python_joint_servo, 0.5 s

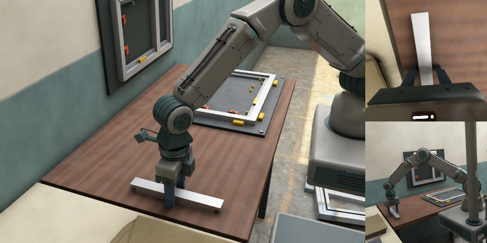R joints -43 48 6 83 -7 50 53, 469 432 13, 0 -1 -100, -3 -100 1, 50. Torso joints 458. Camera 221 1032 588, 31 -81 -50, -94 -35 -1
arm.servo_j([-0.743, 0.835, 0.112, 1.451, -0.117, 0.868, 0.924])
arm.gripper.move(0.050)
torso.move(0.458)

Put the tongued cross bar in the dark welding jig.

arm.gripper.move(0.000)
